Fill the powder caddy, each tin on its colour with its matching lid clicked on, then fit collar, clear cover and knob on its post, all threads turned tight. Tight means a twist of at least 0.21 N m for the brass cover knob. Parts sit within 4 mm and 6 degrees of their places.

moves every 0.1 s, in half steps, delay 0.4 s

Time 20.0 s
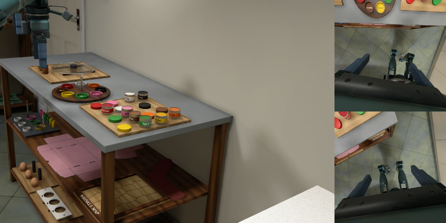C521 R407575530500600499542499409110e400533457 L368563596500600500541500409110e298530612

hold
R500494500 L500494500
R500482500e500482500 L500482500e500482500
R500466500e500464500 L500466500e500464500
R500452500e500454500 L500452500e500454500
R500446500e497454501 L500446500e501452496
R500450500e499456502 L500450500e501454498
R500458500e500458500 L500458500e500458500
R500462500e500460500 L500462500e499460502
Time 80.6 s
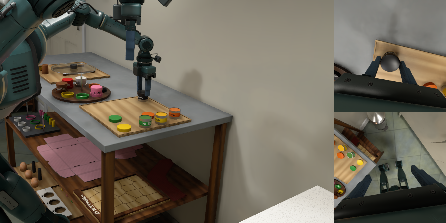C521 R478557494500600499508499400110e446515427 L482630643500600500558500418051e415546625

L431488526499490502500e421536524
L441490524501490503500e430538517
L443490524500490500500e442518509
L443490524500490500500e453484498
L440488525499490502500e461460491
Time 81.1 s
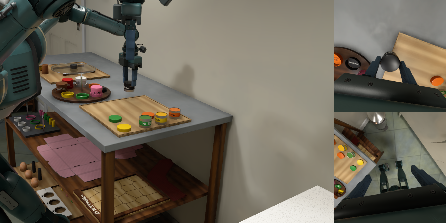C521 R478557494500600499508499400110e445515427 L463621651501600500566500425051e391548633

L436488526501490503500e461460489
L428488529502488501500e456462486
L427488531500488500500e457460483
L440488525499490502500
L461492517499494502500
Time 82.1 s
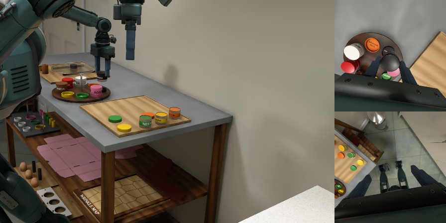C521 R478557494500600499508499400110e446514427 L434616664500600500578500437051e371538629

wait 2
L500516500
L500532500
L500542500
L500542500
L500538500
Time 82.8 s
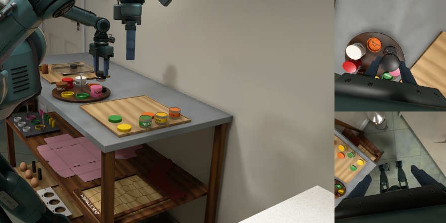C521 R478557494500600499508499400110e445514427 L433616664500600500578500437051e371538629

L499528502
L500520500
L500514500
hold
L500504500
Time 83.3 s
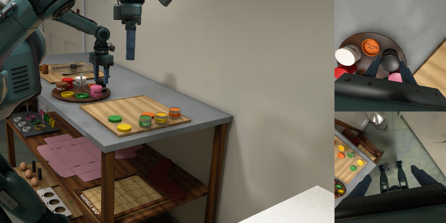C521 R478557494500600499508499400110e445514427 L433627664500600500578500437051e373542631

hold
hold
L500504500500500500510
L500504500500500500508
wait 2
L501486498
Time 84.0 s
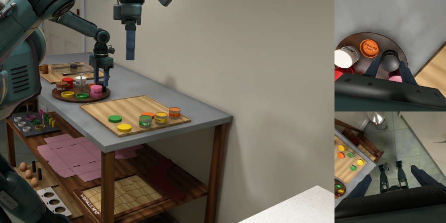C521 R478557494500600499508499400110e446514427 L433629664500600500578500437052e373543631

L504466495
L518460477
L542472448500502500500
L559488424500504500500
L566500417500506500500e529518509
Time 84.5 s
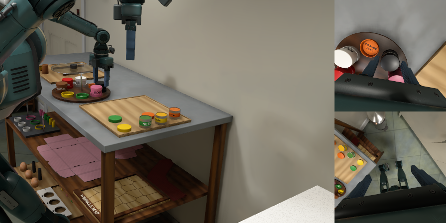C521 R478557494500600499508499400110e445514427 L434626663500600500578500437059e373542631

L566504417
L567506415498506499500
L562506421e534566516
L548504440e537544509
L541500452500502500500e540490497
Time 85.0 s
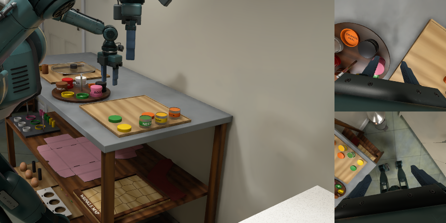C521 R478557494500600499508499400110e445514427 L446623648500600501576501435059e376543632

L541500452501504498500e555458488
L551502437
L561504423498504499500
L566504417498506499500
L569504416498506499500
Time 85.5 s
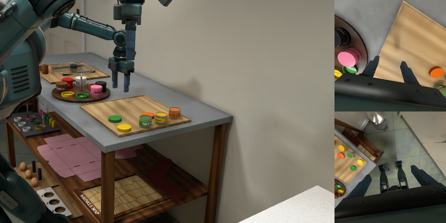C521 R478557494500600499508499400110e445514427 L461624629500600501574501432059e389549633

L566504417499504497500
L565504418501504498500
L560504425500504500500
L553504433498504499500
L538502453e540506475
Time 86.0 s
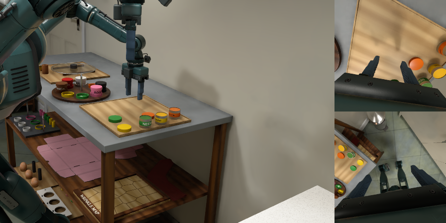C521 R478557494500600499508499400110e445514427 L478625608500600500571500429059e412538624

L525500471501502498500
L512500487
L504500495
hold
L502500501
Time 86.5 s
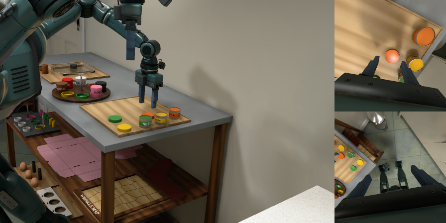C521 R478557494500600499508499400110e445514427 L490626593500600500569500427059e426537614

hold
hold
hold
L497512501500508500500
L497524503499516502500
L497538503499520502500
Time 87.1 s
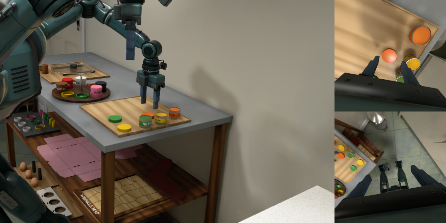C521 R478557494500600499508499400110e446514427 L490626592500600501569500427059e427537614

L499542502500518500500
L500538500
L500528500500504500500
L500516500
L500508500
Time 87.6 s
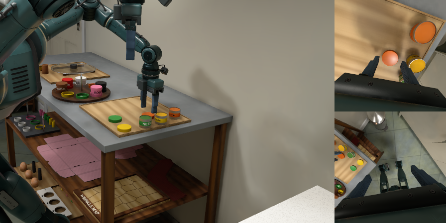C521 R478557494500600499508499400110e446514427 L490632593500600500560500420059e428539614

hold
hold
L500500500500500500480
hold
hold
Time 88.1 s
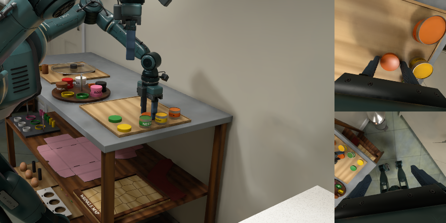C521 R478557494500600499508499400110e446514427 L490637593500600500558500418059e430542614

hold
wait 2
L502478501
L508454501
L528436500
L549434502
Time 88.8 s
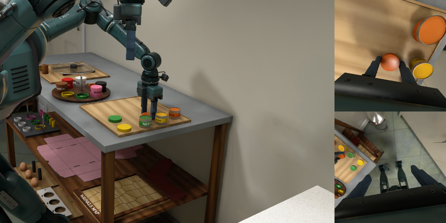C521 R478557494500600499508499400110e446514427 L490637593500600500558500418051e430542614

L563446504500500500500
L563464504
L551478501
L534486501
L517494500
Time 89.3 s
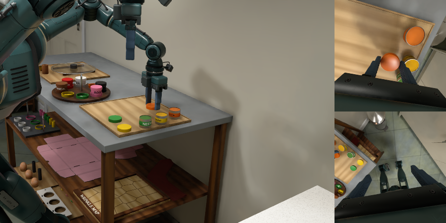C521 R478557494500600499508499400110e446514427 L497624593500600500558500418051e432539611

L506498500
L502500501
hold
L499500502
L497500503 B501499500
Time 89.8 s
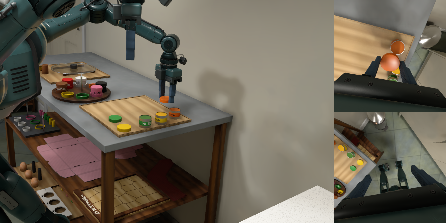C521 R478557494500600499508499400110e445514427 L507619593500600500558500418051e437540606

L494500509 B502497499
L493500512 B503496498
L490500515500498500500 B503494498
L486500518 B504493497
L482500523 B506491497
L479500526500498500500 B507490496
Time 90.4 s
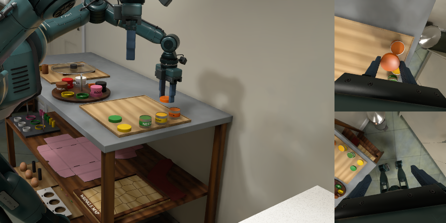C521 R478557493500600499508499400110e446514427 L507619594500600500558500418051e437540606

L477500530 B507489496
L476500533500498500500 B508488495
L473500534 B508487494
L475500535500498500500 B509486494
L472500536 B509486494
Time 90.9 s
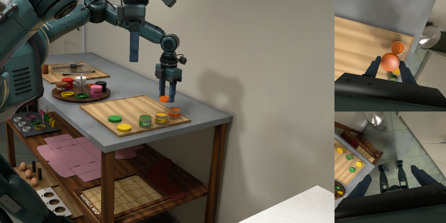C521 R482557488500600499506499400110e448514421 L507619594500600500558500419051e436539606

L472500536500498500500 B509486495
L472500536501496503500 B509486495
L472500536 B509486495
L473500534500498500500 B508487494
L476500533 B508488495
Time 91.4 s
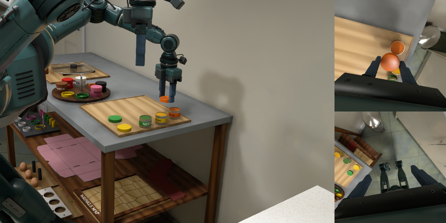C521 R486557479500600499504499400110e452514412 L507619594501600500557499418051e436540604

L477498530500498500500 B507489495
L481500527 B507490496
L482502523 B506491496
L485500520500498500500 B505493497
L490500515 B504494498
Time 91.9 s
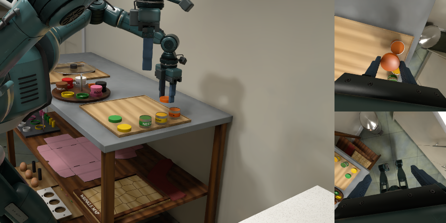C521 R491557470500600499503499400110e455514404 L507619594500600500558500418051e436541602

L491500511 B503496499
L495500507 B501497499
hold
hold
L500500500
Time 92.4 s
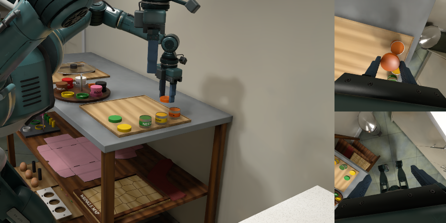C521 R493557465500600499501499400110e457514401 L507619594500600500558500418051e435542601

hold
hold
L504500500
L523502503
L542504502
